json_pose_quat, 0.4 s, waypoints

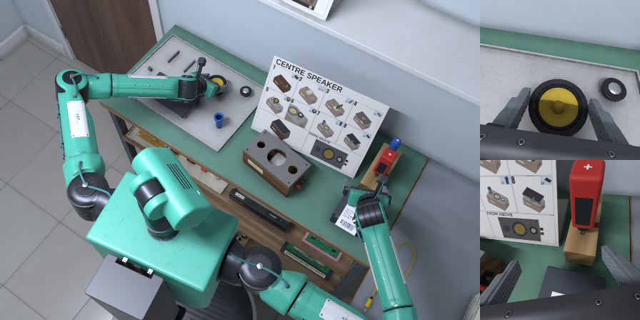R 496 -440 171, 75 14 -65, 19 -98 0, 110. L 743 200 68, 75 -15 -64, -21 -98 -2, 78. Base. Camera -238 -324 1506, 43 19 -88, 41 -91 1
{"right": {"position": [0.496, -0.440, 0.171], "rotation": [0.038, -0.903, -0.088, -0.418], "gripper": 0.110}, "left": {"position": [0.743, 0.200, 0.068], "rotation": [0.038, 0.900, -0.100, 0.422], "gripper": 0.078}, "base": [0.000, 0.000, 0.000]}

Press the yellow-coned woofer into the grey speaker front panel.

{"left": {"position": [0.707, 0.160, 0.129], "rotation": [0.048, 0.897, -0.116, 0.424], "gripper": 0.071}}
